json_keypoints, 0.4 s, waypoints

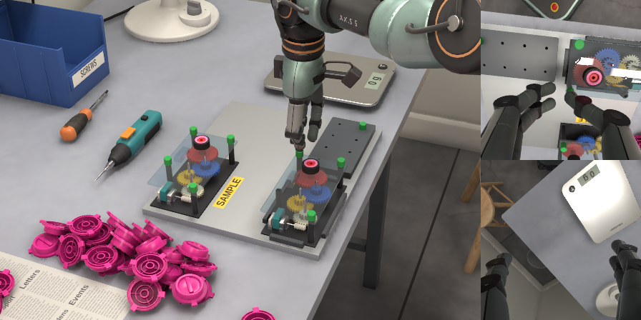R 621 -19 217, 0 0 -100, 0 100 0, 126, tips 0 -75 146, 12 74 147, -12 74 147. L 339 341 83, 2 -2 -100, -59 81 -2, 11, tips 0 13 144, 12 -15 147, -12 -14 146. Base. Camera -415 923 735, 69 -43 -59, -55 -83 -4
{"right": {"points": [620.8, -18.7, 336.5, 620.5, -91.9, 216.6, 620.6, 54.2, 216.4], "thumb": [0.0, -74.9, 145.6], "index": [11.5, 73.6, 146.7], "middle": [-11.5, 73.6, 146.7]}, "left": {"points": [337.3, 343.2, 203.0, 330.4, 353.7, 82.7, 348.4, 328.9, 83.4], "thumb": [0.0, 13.3, 144.0], "index": [11.5, -14.8, 146.6], "middle": [-11.5, -14.0, 146.4]}, "base": [0.0, 0.0, 0.000]}

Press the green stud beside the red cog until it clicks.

{"right": {"points": [622.2, -17.4, 336.0, 621.9, -90.7, 216.2, 622.0, 55.4, 215.9]}, "left": {"points": [348.3, 310.8, 221.2, 337.9, 324.6, 100.7, 362.5, 292.0, 101.8], "thumb": [0.0, 20.3, 145.8], "index": [11.5, -16.8, 146.6], "middle": [-11.5, -17.0, 146.4]}, "base": [0.1, 0.0, 0.000]}
